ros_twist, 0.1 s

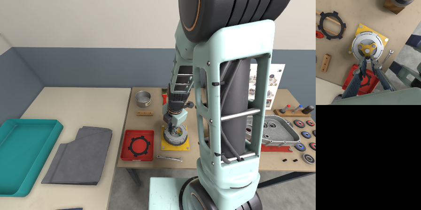R 348 73 121, 0 0 -100, -75 -66 0, 16. Base. Camera -4 137 752, 63 1 -77, 2 -100 0

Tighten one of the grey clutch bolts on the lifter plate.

twist: {linear: {x: -0.009, y: -0.011, z: 0.001}, angular: {x: -0.02, y: -0.02, z: 2.21}}
gripper: {position: 0.016}
cmd_vel: {linear: {x: 0.000, y: 0.000}, angular: {z: 0.00}}
